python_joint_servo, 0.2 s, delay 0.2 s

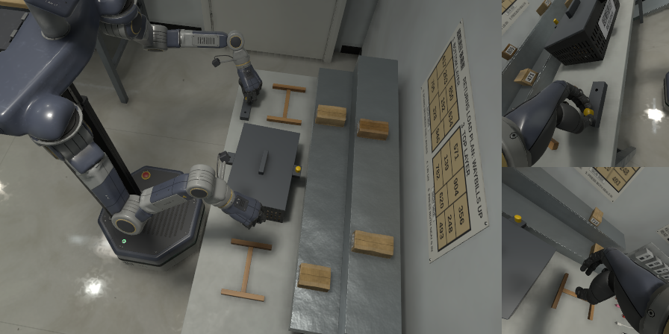R joints 30 35 -31 100 14 -92 13, 546 -239 232, 1 3 -100, 100 -9 0, 33, tips 14 23 125, 24 71 125, 6 70 125, -10 40 66, -21 39 60. L joints 83 37 -78 77 70 -70 -68, 443 338 41, 0 0 -100, -65 76 0, 9, tips 16 -34 124, 24 -58 125, 6 -59 125, -10 -40 64, -21 -39 58. Torso joints 653. Base. Camera 621 -654 1312, -8 47 -88, 99 17 0
right.servo_j([0.525, 0.603, -0.536, 1.750, 0.243, -1.607, 0.231])
right.gripper.move(0.033)
right.move_thumb(0.014, 0.023, 0.125)
right.move_index(0.024, 0.071, 0.125)
right.move_middle(0.006, 0.070, 0.125)
right.move_ring(-0.010, 0.040, 0.066)
right.move_little(-0.021, 0.039, 0.060)
left.servo_j([1.448, 0.650, -1.356, 1.336, 1.225, -1.222, -1.180])
left.gripper.move(0.009)
left.move_thumb(0.016, -0.034, 0.124)
left.move_index(0.024, -0.058, 0.125)
left.move_middle(0.006, -0.059, 0.125)
left.move_ring(-0.010, -0.040, 0.064)
left.move_little(-0.021, -0.039, 0.058)
torso.move(0.653)
base.move(0.000, 0.000, 0.000)

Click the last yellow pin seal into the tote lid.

right.move_thumb(0.015, 0.023, 0.125)
left.servo_j([1.451, 0.660, -1.349, 1.365, 1.225, -1.242, -1.154])
left.gripper.move(0.000)
left.move_thumb(0.017, -0.054, 0.116)
left.move_index(0.022, -0.050, 0.122)
left.move_middle(0.006, -0.048, 0.120)
left.move_ring(-0.010, -0.040, 0.060)
left.move_little(-0.020, -0.040, 0.055)
